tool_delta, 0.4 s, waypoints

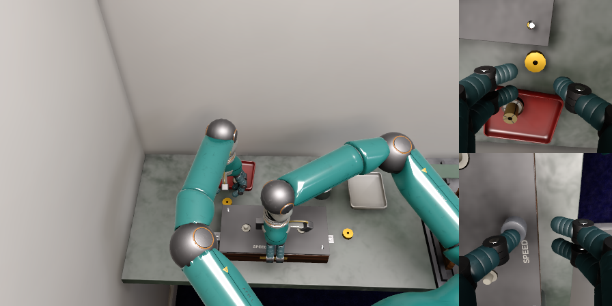R 64 1078 532, 0 100 1, -5 1 -100, 29, tips 0 -23 146, 12 22 147, -12 23 147. L -57 1085 709, 0 100 -1, -100 0 1, 33, tips 0 26 145, 12 -24 147, -12 -24 146. Base. Camera 1963, -3 79 61, 100 4 0

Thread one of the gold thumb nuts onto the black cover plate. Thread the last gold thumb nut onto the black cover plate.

R500479490498500500502t500499501i500501500m500500500 L499500499500500500501t500499500i500500500m500500500 B500500500
